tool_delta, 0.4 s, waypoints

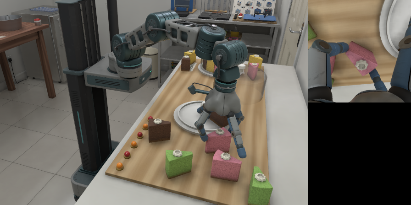R 202 494 677, 0 100 0, 95 0 32, 74, tips 0 -46 158, 124 0 139, 0 47 158, -124 0 138. Base. Camera 574, 0 49 87, 100 0 0

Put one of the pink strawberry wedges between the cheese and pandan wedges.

R500500500501500500483t500502500i496500503m500495499r505500505 B501500500
